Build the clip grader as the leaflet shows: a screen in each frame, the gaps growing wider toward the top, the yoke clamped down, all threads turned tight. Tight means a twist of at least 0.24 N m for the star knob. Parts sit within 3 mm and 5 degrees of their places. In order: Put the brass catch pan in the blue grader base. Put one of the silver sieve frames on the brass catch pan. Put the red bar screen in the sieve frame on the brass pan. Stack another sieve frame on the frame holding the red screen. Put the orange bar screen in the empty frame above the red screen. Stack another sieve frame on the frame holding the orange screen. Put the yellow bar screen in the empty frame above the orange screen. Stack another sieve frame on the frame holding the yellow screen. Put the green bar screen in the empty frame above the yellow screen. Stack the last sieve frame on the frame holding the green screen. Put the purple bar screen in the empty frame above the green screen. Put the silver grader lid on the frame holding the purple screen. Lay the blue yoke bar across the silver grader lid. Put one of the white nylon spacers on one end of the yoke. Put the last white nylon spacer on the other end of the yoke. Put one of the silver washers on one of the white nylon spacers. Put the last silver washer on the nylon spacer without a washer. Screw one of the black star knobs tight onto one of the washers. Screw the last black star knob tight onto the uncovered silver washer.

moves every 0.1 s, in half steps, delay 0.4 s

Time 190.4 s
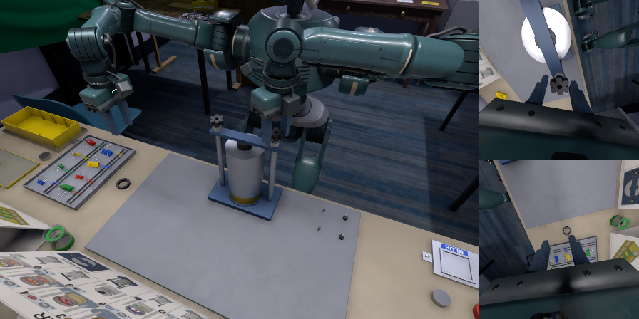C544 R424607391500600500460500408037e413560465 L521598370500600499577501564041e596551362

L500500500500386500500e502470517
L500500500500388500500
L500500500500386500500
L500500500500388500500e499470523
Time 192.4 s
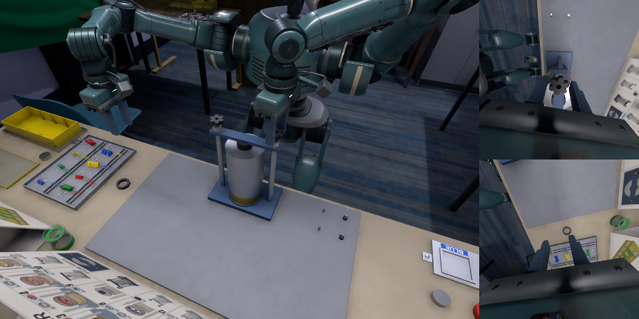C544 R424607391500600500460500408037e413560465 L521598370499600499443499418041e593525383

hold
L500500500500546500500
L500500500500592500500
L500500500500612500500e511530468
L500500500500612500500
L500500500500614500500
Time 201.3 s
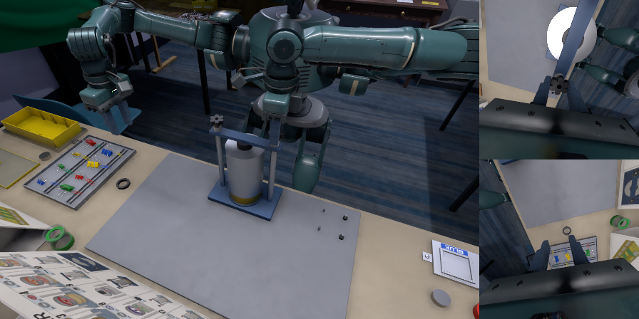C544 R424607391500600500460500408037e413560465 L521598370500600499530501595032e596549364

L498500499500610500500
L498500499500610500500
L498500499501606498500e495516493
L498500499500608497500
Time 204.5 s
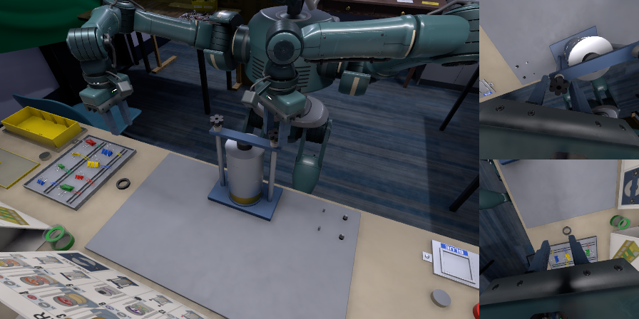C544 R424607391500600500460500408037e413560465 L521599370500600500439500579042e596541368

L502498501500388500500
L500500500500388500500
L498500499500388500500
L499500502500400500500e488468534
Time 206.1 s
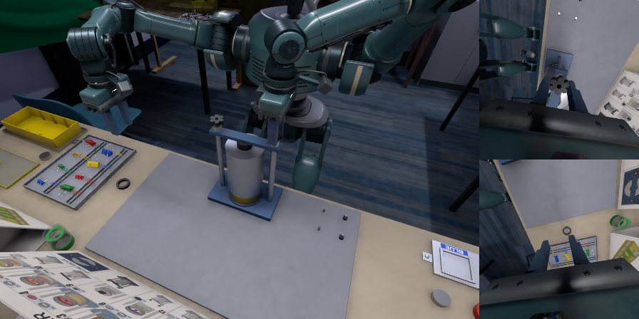C544 R424607391500600500460500408037e413560465 L521598370500600500458499409032e593525383

L500500500500544500500
L500500500500588500500
L500500500500608500500
L500500500500608500500
L500500500500608500500e507528472
L500500500502610501500
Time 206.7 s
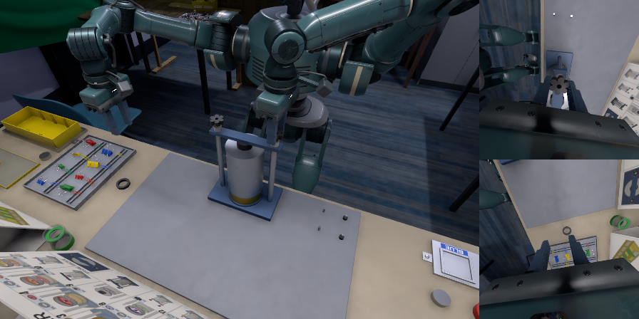C544 R424607391500600500460500408037e413560465 L521598370500600500439500420032e593526382

L498500499502610501500
L498500499502610501500
L498500499502608501500e504528480
L498500499500608500500
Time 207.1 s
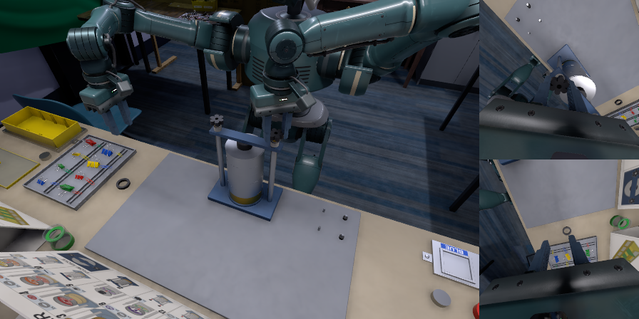C544 R424607391500600500460500408037e413560465 L521599370500600499401500487032e595532375

L498500499500608500500
L498500499500610500500
L498500499501608498500e498526483
L498500499501608498500
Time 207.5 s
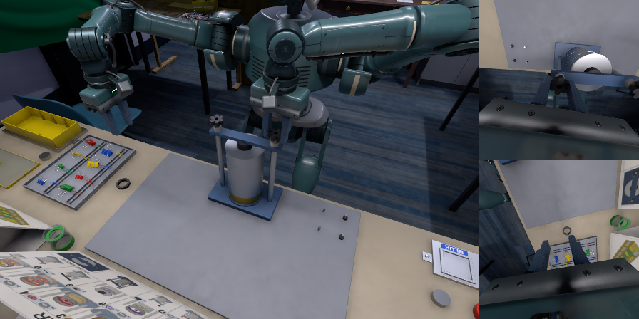C544 R424607391500600500460500408037e413560465 L521599370500600499416500554032e596539370

L498500499501610498500
L498500499501610498500e497522487
L498500499501608498500
L498500499501608498500
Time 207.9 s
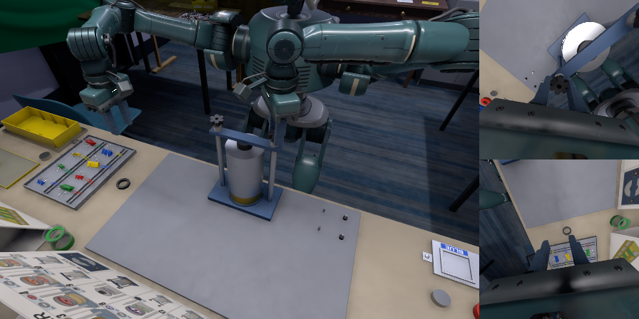C544 R424607391500600500460500408037e413560465 L521599370500600499489501599032e596545366

L498500499501608498500
L498500499501608498500e495520491
L498500499501610498500
L498500499501610498500
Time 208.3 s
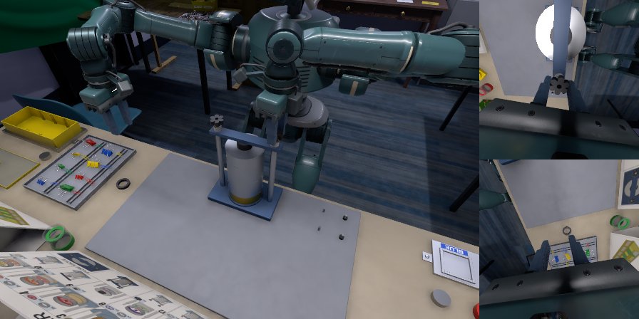C544 R424607391500600500460500408037e413560465 L521599370500600499564501577032e596550363

L498500499501608498500e494520492
L500500500501608498500
L500500500501610498500
L500500500500606497500
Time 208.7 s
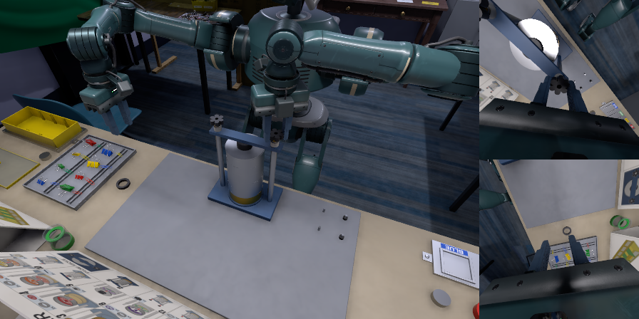C544 R424607391500600500460500408037e413560465 L521599370499600499600501508032e595555360

L500500500500576497500e493508496
L500500500500544497510
L501500498500520497500
hold
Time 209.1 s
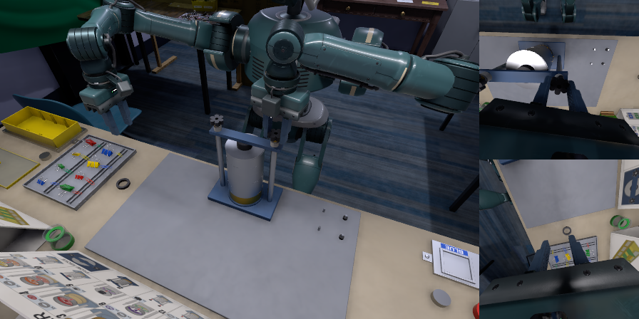C544 R424607391500600500460500408037e413560465 L521599370498600499576501435032e594560359

hold
L499502502500492500500
L499500502500454500500
L500500500500412500500
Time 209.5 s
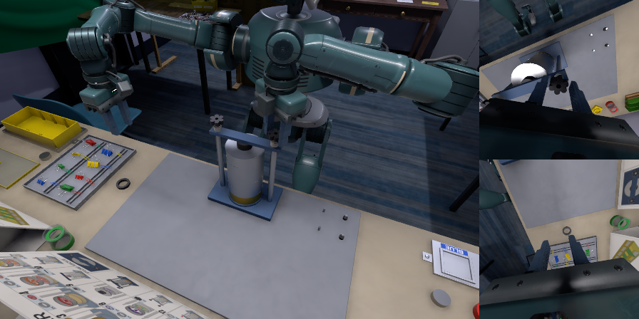C544 R424607391500600500460500408037e413560465 L521599370499600500553500415042e594562358

L500500500500392500500e505476509
L500500500500388500500
L500498500500386500500
L500500500500386500500
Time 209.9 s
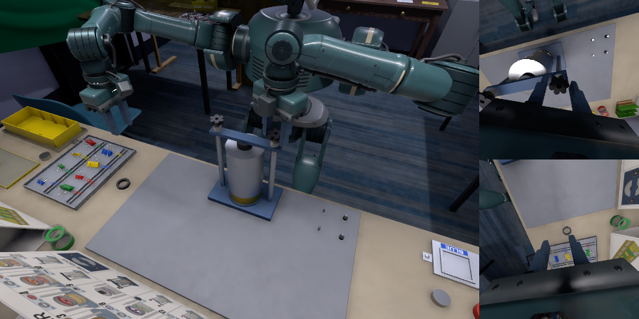C544 R424607391500600500460500408037e413560465 L521599370499600500571500429042e594561358

L500500500499388502500e507474511
L500500500499388502500
L500500500500386500500
L502500501500386500500e503474513
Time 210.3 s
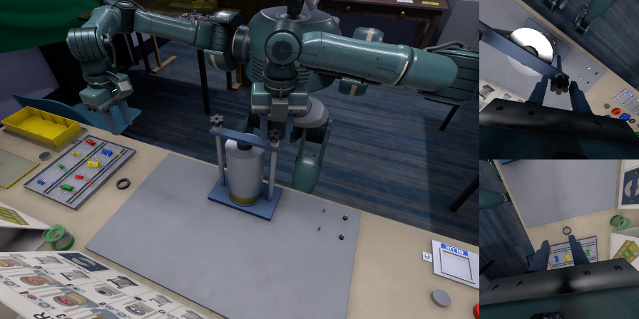C544 R424607391500600500460500408037e413560465 L521599370500600500600500504042e595557360

L500500500500388500500
L500500500500388500500
L500500500500386500500e502470517
L500500500500386500500
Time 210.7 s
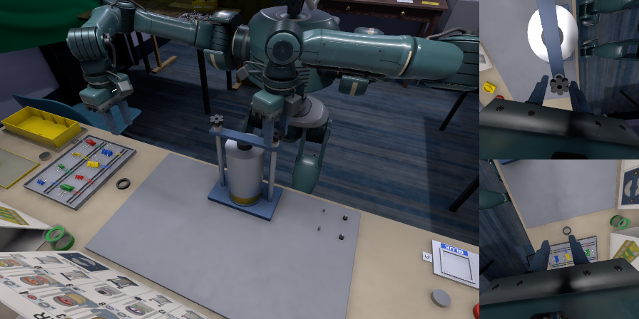C544 R424607391500600500460500408037e413560465 L521599370500600500564500577042e596552362

L500498500498388499500
L500500500498388499500
L500500500499386502500e501468521
L500500500499386502500
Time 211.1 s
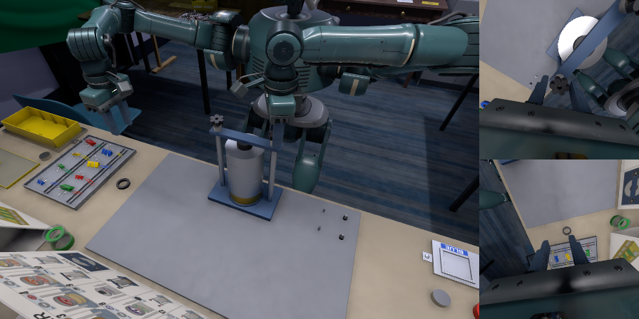C544 R424607391500600500460500408037e413560465 L521599370500600500487500599042e596546365

L500498503500388500500
L499500502500386500500
L500500500500388500500e495468527
L500500500500386500500
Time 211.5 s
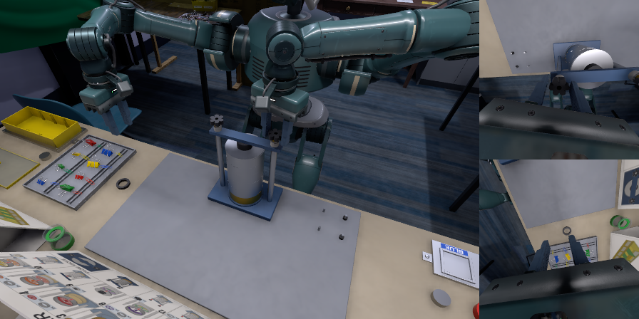C544 R424607391500600500460500408037e413560465 L521599370500600499418500557042e596540369

L500498500500388500500
L500500500500390500500
L500500500500400500500e489468532
L500500500500418500500
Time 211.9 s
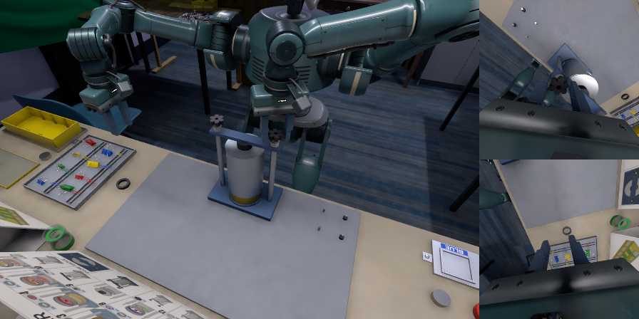C544 R424607391500600500460500408037e413560465 L521599370500600500402499478042e596534374

L500500500500450500500
hold
hold
L500498500500502500460
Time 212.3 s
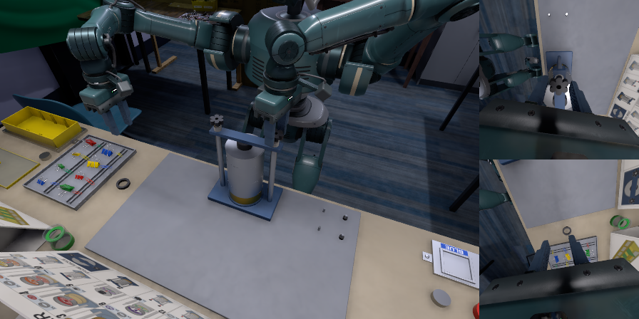C544 R424607391500600500460500408037e413560465 L521599370499600499444499417042e594527380

hold
L500500500
hold
hold
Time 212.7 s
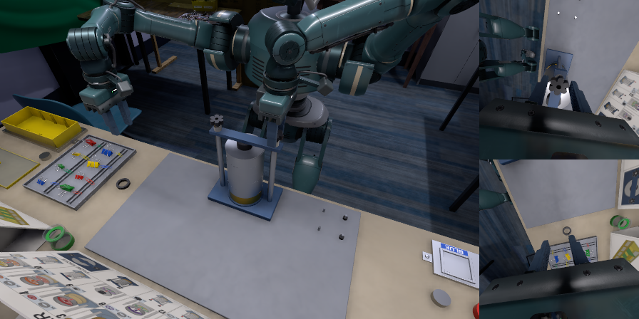C544 R424607391500600500460500408037e413560465 L521599370499600500458499409042e593525382

hold
L500500500500544500500
L500500500500588500500
L500500500500606500500
L500500500500608500500
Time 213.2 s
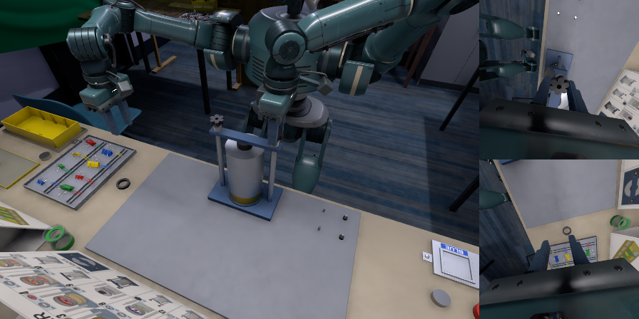C544 R424607391500600500460500408037e413560465 L521599370499600500457499410032e593525382

L500500500500610500500
L500500500500608500500e504526477
L498500499500608500500
L498500499500608500500
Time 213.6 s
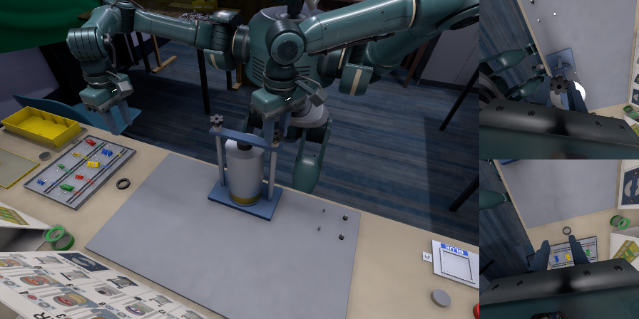C544 R424607391500600500460500408037e413560465 L521599370500600500413499451032e595530377

L498500499500608500500
L498500499500610500500e503528481
L498500499500608500500
L498500499500610500500
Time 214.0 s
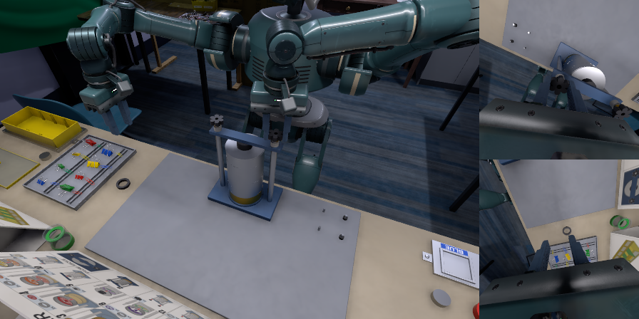C544 R424607391500600500460500408037e413560465 L521599370500600500404500527032e596536372

L498500499500610500500e498526483
L498500499500610500500
L498500499501610498500
L498500499501608498500e497524487
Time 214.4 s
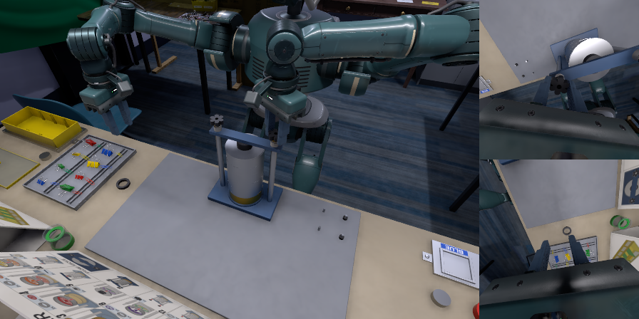C544 R424607391500600500460500408037e413560465 L521599370500600499452501588032e596542367

L498500499500608500500
L498500499500608500500
L498500499501608498500e496522489
L498500499501608498500
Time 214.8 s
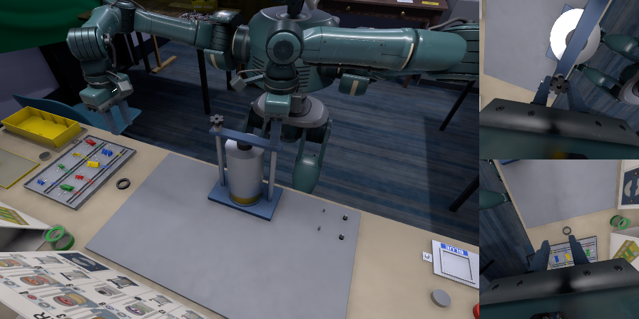C544 R424607391500600500460500408037e413560465 L521599370500600499530501595032e596548364

L498500499501608498500
L498500499501610498500e495520491
L498500499501608498500
L498500499501610498500
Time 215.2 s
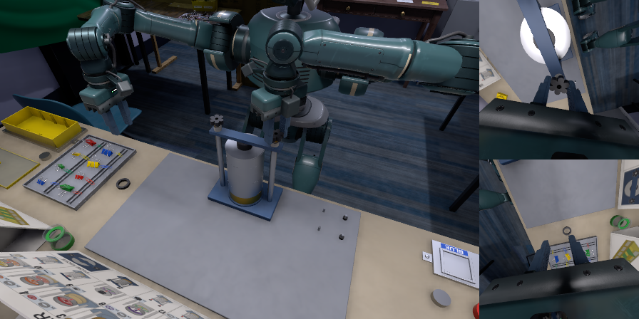C544 R424607391500600500460500408037e413560465 L521599370499600499589501546032e596553361

L498500499500608497500
L498500499500604497500e494514495
L498500499500578497500
L500500497500546497500
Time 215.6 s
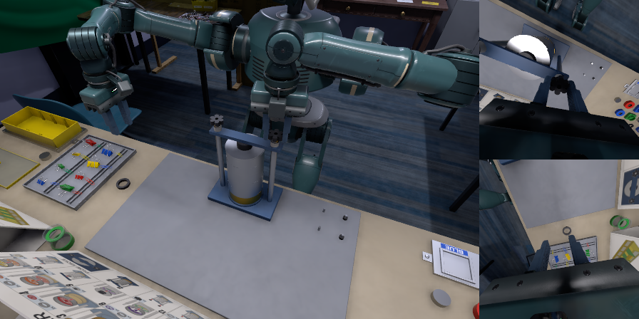C544 R424607391500600500460500408037e413560465 L521599370499600499595501468032e595558359

L500500497500522497500
hold
hold
L500500497498502499511
